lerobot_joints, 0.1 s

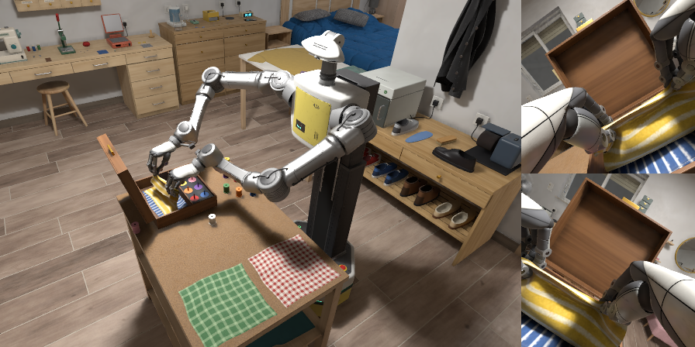R joints 52 74 -85 100 -14 -29 115, 708 -344 121, 40 12 -91, 91 4 41, 0, tips 19 52 133, 24 63 138, 6 58 135, -11 52 132. L joints 63 2 -80 73 0 -78 100, 694 -196 109, 40 -8 -91, -92 -4 -40, 0, tips 19 -50 132, 24 -62 137, 5 -58 134, -12 -53 131. Torso joints 733. Base. Camera 1033 958 1054, -46 -66 -59, -83 55 2
{"right_j1.pos": 51.9, "right_j2.pos": 73.7, "right_j3.pos": -84.7, "right_j4.pos": 100.4, "right_j5.pos": -13.9, "right_j6.pos": -29.3, "right_j7.pos": 115.0, "right_grip.pos": 0, "right_thumb_x.pos": 18.8, "right_thumb_y.pos": 51.6, "right_thumb_z.pos": 132.5, "right_index_x.pos": 24.5, "right_index_y.pos": 62.5, "right_index_z.pos": 137.6, "right_middle_x.pos": 5.6, "right_middle_y.pos": 58.5, "right_middle_z.pos": 135.0, "right_ring_x.pos": -10.9, "right_ring_y.pos": 52.2, "right_ring_z.pos": 131.8, "left_j1.pos": 63.2, "left_j2.pos": 2.2, "left_j3.pos": -79.8, "left_j4.pos": 73.4, "left_j5.pos": -0.4, "left_j6.pos": -77.9, "left_j7.pos": 100.0, "left_grip.pos": 0, "left_thumb_x.pos": 18.7, "left_thumb_y.pos": -50.3, "left_thumb_z.pos": 132.2, "left_index_x.pos": 24.1, "left_index_y.pos": -61.8, "left_index_z.pos": 136.9, "left_middle_x.pos": 5.5, "left_middle_y.pos": -58.1, "left_middle_z.pos": 134.0, "left_ring_x.pos": -11.5, "left_ring_y.pos": -53.2, "left_ring_z.pos": 131.3, "t1.pos": 733.2, "forward.pos": 0.0, "left.pos": 0.0, "turn_left.pos": 0.0}

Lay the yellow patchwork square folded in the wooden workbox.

{"right_j1.pos": 53.1, "right_j2.pos": 74.7, "right_j3.pos": -86.2, "right_j4.pos": 101.5, "right_j5.pos": -11.6, "right_j6.pos": -28.5, "right_j7.pos": 113.9, "right_grip.pos": 0, "right_thumb_x.pos": 21.8, "right_thumb_y.pos": 78.4, "right_thumb_z.pos": 117.6, "right_index_x.pos": 20.9, "right_index_y.pos": 36.7, "right_index_z.pos": 126.5, "right_middle_x.pos": 5.6, "right_middle_y.pos": 49.5, "right_middle_z.pos": 130.2, "right_ring_x.pos": -11.0, "right_ring_y.pos": 52.1, "right_ring_z.pos": 131.8, "left_j1.pos": 62.9, "left_j2.pos": 2.5, "left_j3.pos": -79.1, "left_j4.pos": 74.8, "left_j5.pos": 0.7, "left_j6.pos": -78.8, "left_j7.pos": 99.3, "left_grip.pos": 0, "left_thumb_x.pos": 21.3, "left_thumb_y.pos": -76.7, "left_thumb_z.pos": 117.9, "left_index_x.pos": 21.0, "left_index_y.pos": -37.7, "left_index_z.pos": 126.5, "left_middle_x.pos": 5.6, "left_middle_y.pos": -50.9, "left_middle_z.pos": 130.6, "left_ring_x.pos": -11.5, "left_ring_y.pos": -53.2, "left_ring_z.pos": 131.3, "t1.pos": 733.2, "forward.pos": 0.0, "left.pos": 0.0, "turn_left.pos": 0.0}
